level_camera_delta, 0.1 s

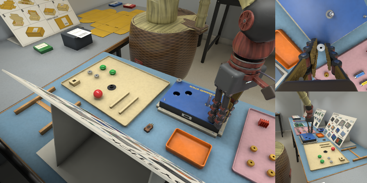R 231 392 323, 0 100 -1, 93 0 37, 17. Camera 457, -1 66 75, 100 1 0

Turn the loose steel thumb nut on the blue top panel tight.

R501500500500496500515
